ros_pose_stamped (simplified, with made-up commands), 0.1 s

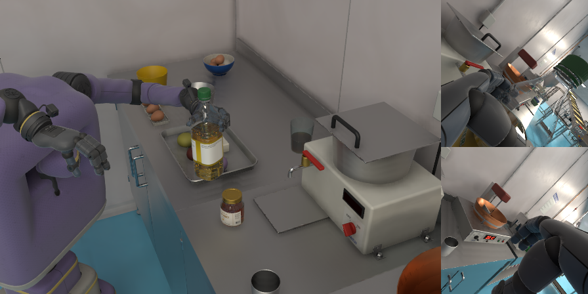R 436 -145 409, 43 -3 -90, 90 -8 43, 67, tips 17 -1 106, 26 81 107, 7 81 107. L 499 295 282, 20 -98 -1, -98 -20 -1, 77, tips 15 13 103, 26 -80 108, 7 -80 108. Camera 1016 -771 978, -35 76 -55, 92 39 -4
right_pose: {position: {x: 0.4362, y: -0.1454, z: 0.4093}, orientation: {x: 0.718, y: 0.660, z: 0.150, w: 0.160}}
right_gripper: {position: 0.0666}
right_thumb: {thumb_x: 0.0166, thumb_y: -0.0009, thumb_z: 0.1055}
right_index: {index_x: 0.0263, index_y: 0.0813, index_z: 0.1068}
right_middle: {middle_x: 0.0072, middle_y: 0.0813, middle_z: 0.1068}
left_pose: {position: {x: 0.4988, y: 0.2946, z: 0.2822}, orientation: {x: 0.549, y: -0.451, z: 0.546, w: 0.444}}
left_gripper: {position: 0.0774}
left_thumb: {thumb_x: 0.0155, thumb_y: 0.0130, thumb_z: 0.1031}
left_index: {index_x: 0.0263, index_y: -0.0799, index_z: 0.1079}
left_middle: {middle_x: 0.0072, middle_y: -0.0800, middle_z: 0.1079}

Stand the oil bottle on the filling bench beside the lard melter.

right_pose: {position: {x: 0.4355, y: -0.1454, z: 0.4096}, orientation: {x: 0.719, y: 0.660, z: 0.150, w: 0.159}}
right_gripper: {position: 0.0665}
right_thumb: {thumb_x: 0.0163, thumb_y: -0.0012, thumb_z: 0.1057}
right_index: {index_x: 0.0263, index_y: 0.0816, index_z: 0.1065}
right_middle: {middle_x: 0.0072, middle_y: 0.0824, middle_z: 0.1060}
left_pose: {position: {x: 0.5210, y: 0.3344, z: 0.2758}, orientation: {x: 0.567, y: -0.429, z: 0.562, w: 0.423}}
left_gripper: {position: 0.0628}
left_thumb: {thumb_x: 0.0197, thumb_y: -0.0020, thumb_z: 0.1060}
left_index: {index_x: 0.0253, index_y: -0.0609, index_z: 0.1069}
left_middle: {middle_x: 0.0062, middle_y: -0.0720, middle_z: 0.1089}
